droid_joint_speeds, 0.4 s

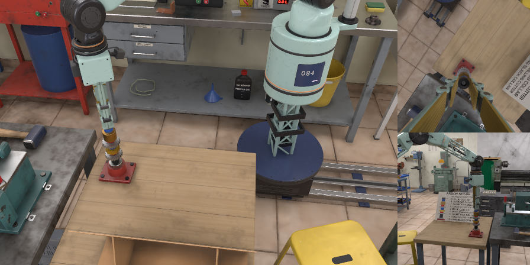R joints 60 53 64 0 63 19, 524 -855 255, 0 0 -100, 98 19 0, 31. Torso joints 179. Base. Camera 1429 -724 994, -73 13 -68, 17 99 0

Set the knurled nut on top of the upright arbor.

[0.00, 0.00, -0.01, -0.01, 0.01, 1.55, 0.88, 0.000, 0.000, 0.000, 0.000]
